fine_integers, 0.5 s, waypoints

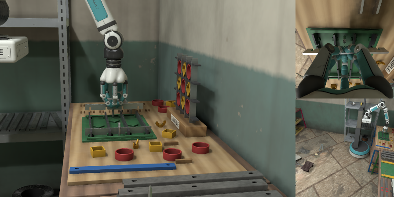R 519 -71 82, 0 2 -100, 60 -80 -2, 5, tips 0 -13 145, 12 -5 145, 6 10 145, -4 5 141, -12 -2 145. Base. Camera 400 -1490 414, 17 96 -21, 98 -17 1
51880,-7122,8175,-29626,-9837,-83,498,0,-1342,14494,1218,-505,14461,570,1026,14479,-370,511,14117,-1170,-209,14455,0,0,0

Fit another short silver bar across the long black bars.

51819,-7286,7374,-29675,-9679,-171,0,-100,263,13488,-81,698,13460,69,-772,13380,320,-426,13380,630,-608,13455,2,-10,0
